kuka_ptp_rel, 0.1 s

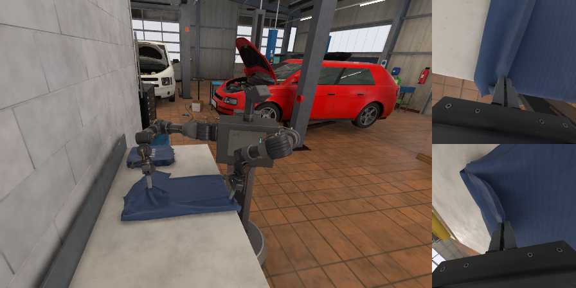R joints 105 116 -104 124 -63 7 -10, 309 -539 94, 47 28 -84, -80 -26 -54, 4. L joints 106 -18 -113 129 -53 -19 -20, 273 -71 51, 8 -25 -96, -95 -31 0, 3. Torso joints 701. Base. Camera 1236 -92 805, -91 -7 -40, -10 99 4

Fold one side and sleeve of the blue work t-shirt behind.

R: PTP_REL {A1 1.08, A2 0.83, A3 -1.63, A4 -0.33, A5 0.02, A6 -0.37, A7 -1.34}
R: GRIP(5.7)
L: PTP_REL {A1 -1.19, A2 -0.02, A3 0.40, A4 0.37, A5 -1.18, A6 -1.17, A7 0.44}
L: GRIP(5.5)
